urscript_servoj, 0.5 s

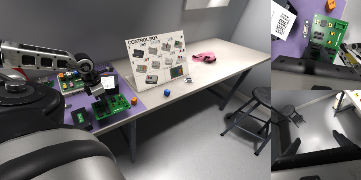R joints 16 104 26 122 -90 93 54, 377 -404 1242, 62 -25 -74, -37 -93 0, 110. L joints 67 113 -91 122 -93 54 -4, 263 467 897, 20 -5 -98, -24 -97 0, 30. Torso joints 425. Base. Head 48 40. Camera 97 63 1308, 51 57 -64, 75 -67 0
servoj([0.2737, 1.8207, 0.4465, 2.1220, -1.5734, 1.6144, 0.9409]) # right
rq_move(0) # right
servoj([1.1680, 1.9773, -1.5873, 2.1377, -1.6309, 0.9509, -0.0738]) # left
rq_move(186) # left
set_torso([0.425])
set_base([0.000, 0.000, 0.0000])
set_head([0.8417, 0.6982])

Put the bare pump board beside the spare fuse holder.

servoj([0.2751, 1.8191, 0.4461, 2.1224, -1.5741, 1.6158, 0.9405]) # right
servoj([1.1115, 1.8969, -1.6909, 2.0707, -1.7095, 0.8039, -0.0397]) # left
rq_move(254) # left
